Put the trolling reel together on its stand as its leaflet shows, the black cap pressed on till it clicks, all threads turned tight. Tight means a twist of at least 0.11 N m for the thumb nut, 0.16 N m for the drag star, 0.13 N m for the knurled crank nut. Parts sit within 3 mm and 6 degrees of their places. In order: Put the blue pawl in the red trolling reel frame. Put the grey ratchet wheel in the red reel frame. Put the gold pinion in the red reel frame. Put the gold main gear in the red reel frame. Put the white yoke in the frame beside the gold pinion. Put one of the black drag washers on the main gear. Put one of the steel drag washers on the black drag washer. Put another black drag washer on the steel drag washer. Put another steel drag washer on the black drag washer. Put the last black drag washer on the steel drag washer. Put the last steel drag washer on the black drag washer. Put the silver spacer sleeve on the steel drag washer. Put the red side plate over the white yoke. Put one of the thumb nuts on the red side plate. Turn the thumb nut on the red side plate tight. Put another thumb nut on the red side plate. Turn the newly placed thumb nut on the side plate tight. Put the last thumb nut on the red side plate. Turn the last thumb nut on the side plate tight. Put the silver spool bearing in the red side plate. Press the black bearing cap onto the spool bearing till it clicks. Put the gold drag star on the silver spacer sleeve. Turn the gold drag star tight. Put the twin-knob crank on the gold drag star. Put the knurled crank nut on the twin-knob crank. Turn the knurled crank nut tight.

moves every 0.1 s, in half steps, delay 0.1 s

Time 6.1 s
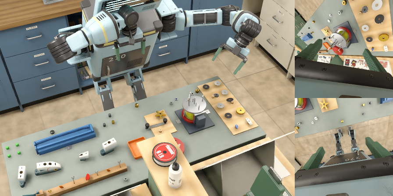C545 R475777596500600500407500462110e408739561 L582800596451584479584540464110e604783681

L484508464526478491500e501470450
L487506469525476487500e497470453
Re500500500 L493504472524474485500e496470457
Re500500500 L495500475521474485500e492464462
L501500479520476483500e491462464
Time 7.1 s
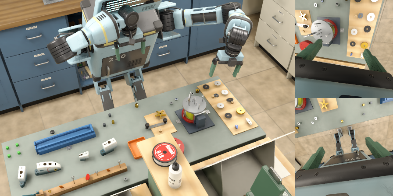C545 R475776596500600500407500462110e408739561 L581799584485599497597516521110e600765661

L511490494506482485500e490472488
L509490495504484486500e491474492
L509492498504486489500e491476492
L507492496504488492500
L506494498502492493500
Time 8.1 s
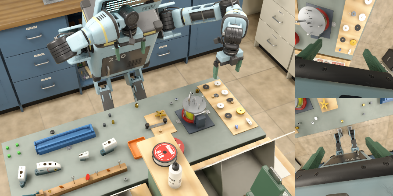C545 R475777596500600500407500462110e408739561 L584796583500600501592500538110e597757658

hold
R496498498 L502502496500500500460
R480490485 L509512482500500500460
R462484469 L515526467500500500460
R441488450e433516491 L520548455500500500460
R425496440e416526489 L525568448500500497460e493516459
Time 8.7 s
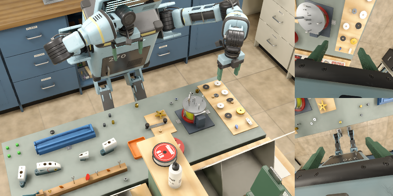C545 R469774592500600500407500462110e399741560 L586800577500600500592500538066e596759653

R418504435e411536490 L526578447500500497464e492522455
R418508435498500501500e411538496 L526580447e487528453
R419510437e414540503 L528582449
R419510437e417540509 L526582450499502498500
R419510437e417528522 L526582450
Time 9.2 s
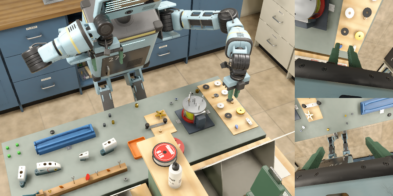C545 R449775576500600500408500462110e379750559 L592820564500600501593500538022e593765642

R419512437500502503500e418528526 L525582451497500497500
R419514437e429534524 L521578457
R421518438 L519570463
R426520442 L514556476
R437522451e454528525 L507540486500500497500
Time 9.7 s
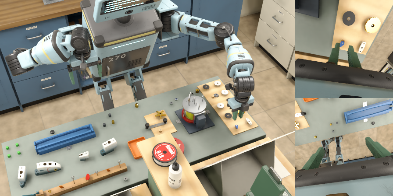C545 R424780557500600501407500463110e355762567 L598843551500600500593499537022e586778627

R455524464e465520521 L503518495
R472522479498500501500e479516512
R488512492
R499504498
hold
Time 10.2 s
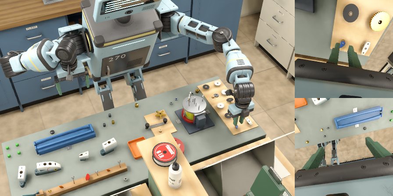C545 R415785550500600500407500462110e349765570 L598847550502600500593498537022e585780626

hold
R500500500 L496508498500502503500
L493516498
L496520498
L499518498
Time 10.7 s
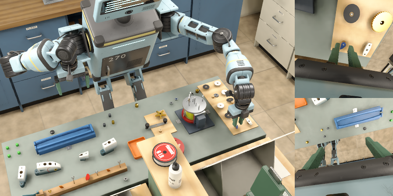C545 R415785550500600500407500462110e349765570 L597849549500600500593500537022e585781625

L500512500
hold
hold
L500500500500500500477
hold
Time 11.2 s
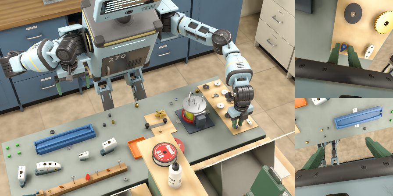C545 R415785550500600500407500463110e349765570 L597851549500600500593500537019e585782625

hold
hold
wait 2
L493474504
L482448507
L456432518
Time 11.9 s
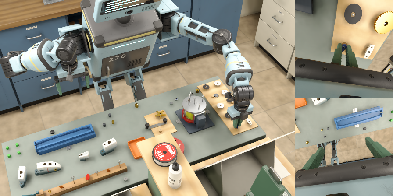C545 R415785550500600500407500463110e349765570 L597849549501600500593499537011e586781626

L433432529501502502500
L423434535
L418438536
L416440536
L416440536500502503500e503458526
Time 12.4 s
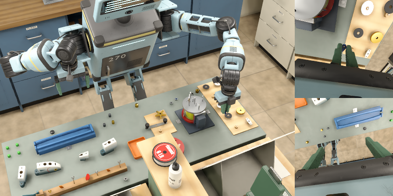C545 R415785550500600500407500463110e349765570 L580831558501600500593499536012e590769635

L416440536
L416440536
L416442536
L416446536500502500500
L416472536
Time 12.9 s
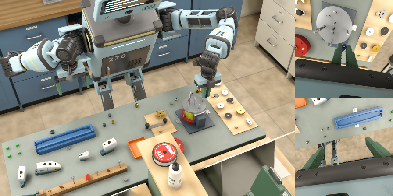C545 R415785550500600500407500463110e349765570 L555813570501600499594499535012e590757640

L421504534
L448546522501502502500e494504487
L479574509
L496572501
L500552500
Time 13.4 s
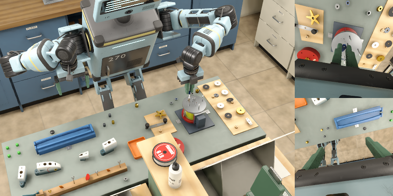C545 R415785550500600500407500463110e349765570 L541822576501600500594499533012e589760638

L500526500500500500500
hold
hold
hold
L500502500500506500500
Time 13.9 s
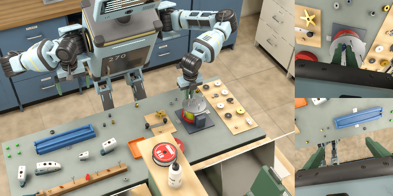C545 R415785550500600500407500463110e349765570 L541827576501600500594499533012e589761637

L500506500502516499500
L500508500502516499500
L500508497500508500500
L500510497
L500510500
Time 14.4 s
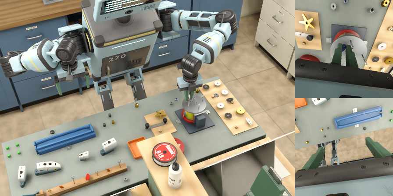C545 R415785550500600500407500463110e349765570 L541829576501600500597499524012e589762636

L500510500
L500510500
L500508500
hold
hold
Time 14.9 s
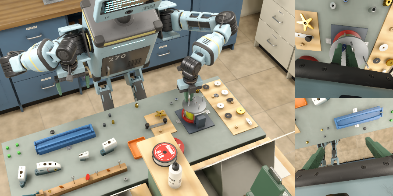C545 R415785550500600500407500463110e349765570 L541831576501600500597499524012e589763636

hold
L500500500500500500510
L500500500500500500506
hold
hold
hold
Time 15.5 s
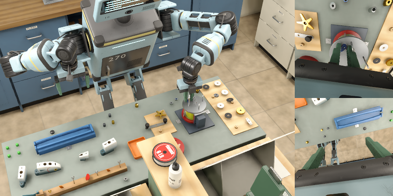C545 R415785550500600500407500463110e349765570 L541831576501600500597499524018e589763636

hold
L500472500500510500500
L501444502500520500500
L512422508499532498500e501466523
L527418520499542498518
L547460539500546500500
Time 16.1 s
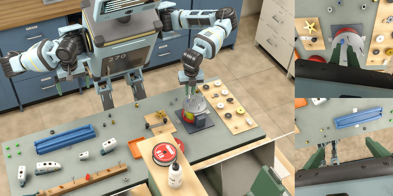C545 R415785550500600500407500463110e349765570 L544816578502600500600498501023e590758641

L567512553500548500500
L575542560500548500500
L574552558500546500500
L571556558500546500500e528540581
L570556556500548500500
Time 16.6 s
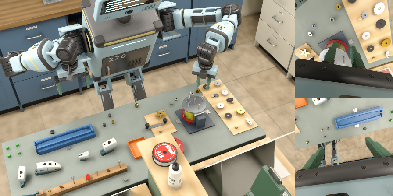C545 R415785550500600500407500463110e349765570 L562824591501600499592499461036e599766658

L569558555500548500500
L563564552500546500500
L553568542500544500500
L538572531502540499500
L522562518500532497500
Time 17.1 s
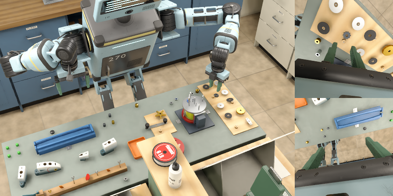C545 R415785551500600500407500463110e349765570 L580844605500600500564500423036e604779679

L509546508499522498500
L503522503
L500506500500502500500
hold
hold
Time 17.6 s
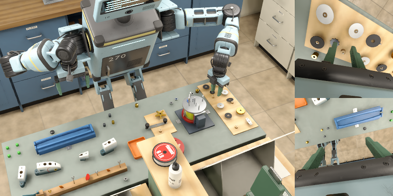C545 R415785550500600500407500463110e349765570 L582850606501600499556499417036e604781680

L500478500
L500452500e499484506
L500428500e499478506
L498414501e497478505
L498414501e497480503
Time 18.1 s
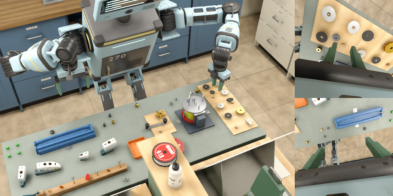C545 R415785550500600500407500463110e349765570 L582835606501600499556499417036e603777682

L500422500e496478495
L500442500503502500500
L502458499
L502480499
L500496500
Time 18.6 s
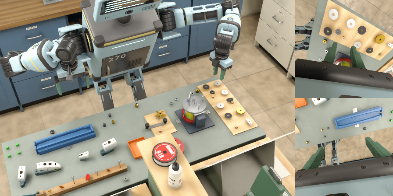C545 R415785550500600500407500463110e349765570 L582821606501600500556499417036e603773681

hold
hold
L495514507500476500500
L492530512500452500500
L490548516500434500500
L488560517500424500500
